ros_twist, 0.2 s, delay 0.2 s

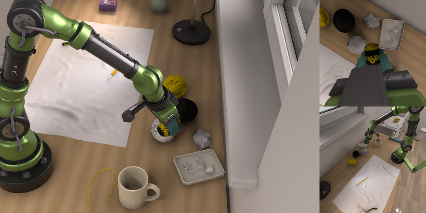R 351 -230 139, 34 -7 -94, -12 -99 3, 36. Camera -251 -790 1061, 49 49 -72, 74 -67 5

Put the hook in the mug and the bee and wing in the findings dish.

twist: {linear: {x: 0.028, y: -0.124, z: -0.159}, angular: {x: 0.16, y: -0.04, z: -0.37}}
gripper: {position: 0.033}
